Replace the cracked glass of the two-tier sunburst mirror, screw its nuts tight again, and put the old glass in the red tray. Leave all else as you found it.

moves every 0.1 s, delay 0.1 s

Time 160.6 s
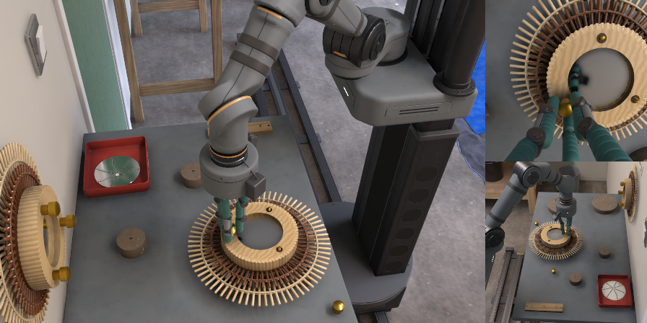C544 R496698406500600500595500531020e526589443

R500500500500557500500
R500500500500557500500
R500500500500558500500
R500500500500558500500
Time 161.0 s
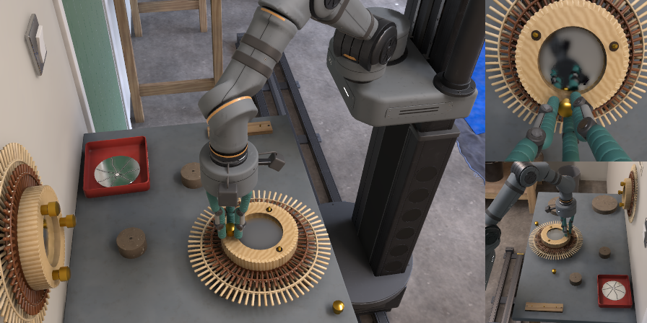C544 R496698406500600500579500439020e528590442

R500500500500557500500
R500500500500558500500
R500500500500558500500
R500500500500559500500
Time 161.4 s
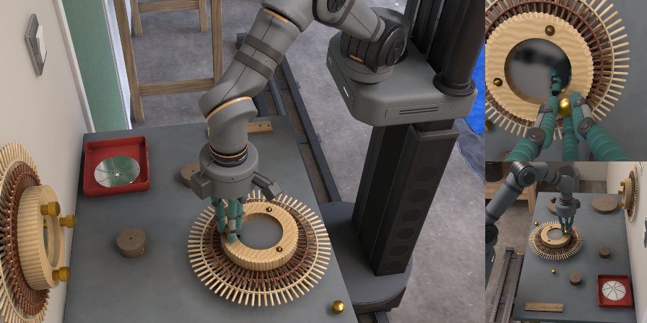C544 R496698405500600500505500400020e530591441

R500500500500558500500
R500500500500557500500
R500500500500558500500
R500500500500558500500
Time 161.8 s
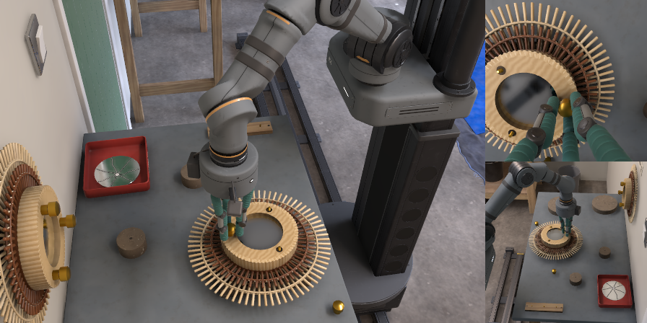C544 R496698405500600500435500424020e531592440

R500500500500558500500e507506499
R500500500500557500500
R500500500500554501510
R500500500500534500507
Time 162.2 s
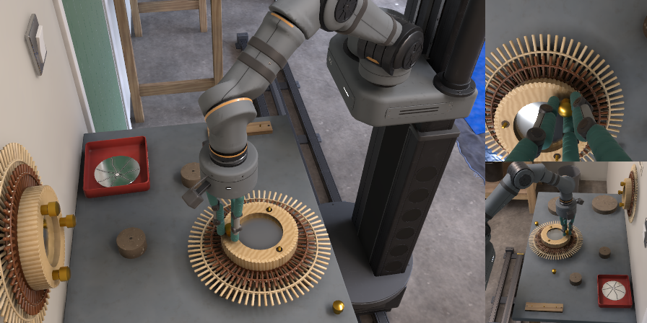C544 R496698405500600500401500511020e534594440

hold
hold
hold
hold
R500500500500476501500
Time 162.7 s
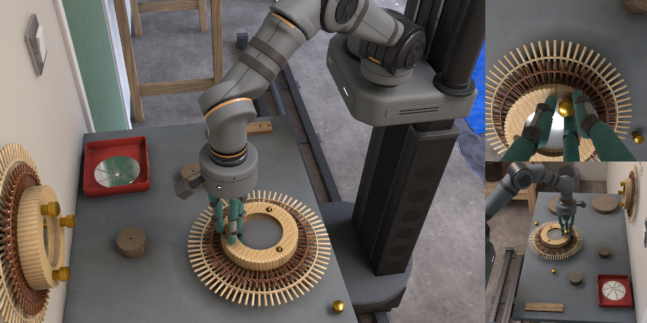C544 R496698405500600500405500530027e534595440

R500500500500452501500
R500500500500442500500
R500500500500442500500
R500500500500442500500
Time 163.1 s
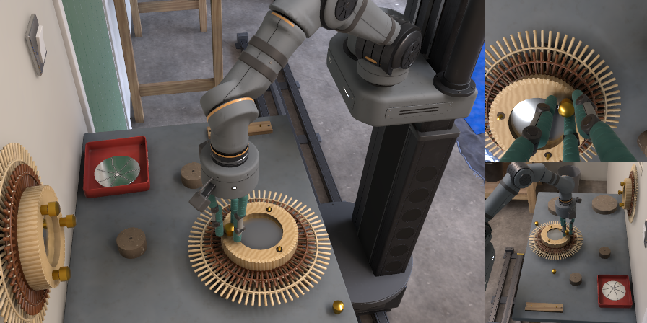C544 R496698405499600500401499485027e533593440

R500500500500442500500
R499500500500443500500
R500500500500443500500
R500500500500443500500
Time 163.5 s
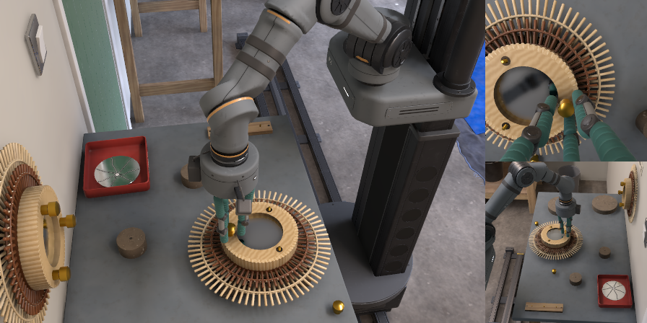C544 R496698405500600500457500410027e531591440

R500500500500442500500
R500500500500442500500
R500500500501443499500e497500500
R500500500501442500500
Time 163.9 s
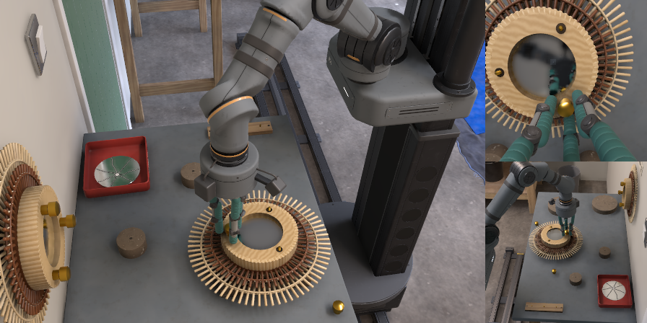C544 R496698405500600500540500409027e529590441

R501500499500442500500
R500500500500442500500
R499500501500442500500
R500500500500442500500
